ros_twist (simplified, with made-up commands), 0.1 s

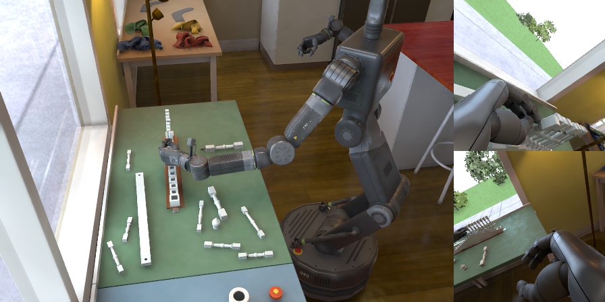R 373 -291 1077, -22 84 -50, 97 25 0, 24, tips 15 27 124, 24 66 125, 6 66 125, -10 40 66, -22 39 59. L 551 550 949, 70 -71 -8, -71 -70 4, 0, tips 15 -52 119, 25 -47 122, 4 -53 124, -10 -42 59, -22 -41 53. Base. Camera -415 1510 1893, 46 -66 -59, -82 -58 0

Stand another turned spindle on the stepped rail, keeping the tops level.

right_twist: {linear: {x: -0.008, y: -0.008, z: 0.001}, angular: {x: 0.00, y: 0.00, z: 0.00}}
right_gripper: {position: 0.024}
right_thumb: {thumb_x: 0.000, thumb_y: 0.000, thumb_z: 0.000}
right_index: {index_x: 0.000, index_y: 0.000, index_z: 0.000}
right_middle: {middle_x: 0.000, middle_y: 0.000, middle_z: 0.000}
right_ring: {ring_x: 0.000, ring_y: 0.000, ring_z: 0.000}
right_little: {little_x: 0.000, little_y: 0.000, little_z: 0.000}
left_twist: {linear: {x: -0.007, y: -0.007, z: 0.008}, angular: {x: 0.00, y: 0.00, z: 0.00}}
left_gripper: {position: 0.000}
left_thumb: {thumb_x: 0.000, thumb_y: 0.000, thumb_z: 0.000}
left_index: {index_x: 0.000, index_y: 0.000, index_z: 0.000}
left_middle: {middle_x: 0.000, middle_y: 0.000, middle_z: 0.000}
left_ring: {ring_x: 0.000, ring_y: 0.000, ring_z: 0.000}
left_little: {little_x: 0.000, little_y: 0.000, little_z: 0.000}
cmd_vel: {linear: {x: 0.000, y: 0.000}, angular: {z: 0.00}}
